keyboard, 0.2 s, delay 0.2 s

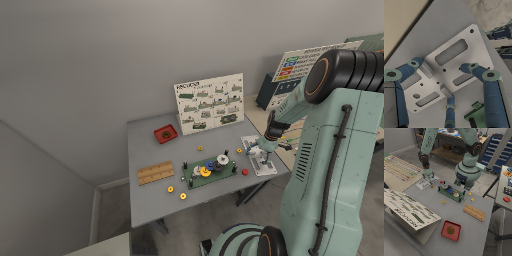R 367 690 400, 2 99 -10, -83 -4 -55, 93, tips 0 -63 147, 31 18 147, -51 38 147. Base. Camera 715, 0 76 65, 100 0 0

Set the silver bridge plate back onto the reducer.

> r5 x17 middle -1 -1 0
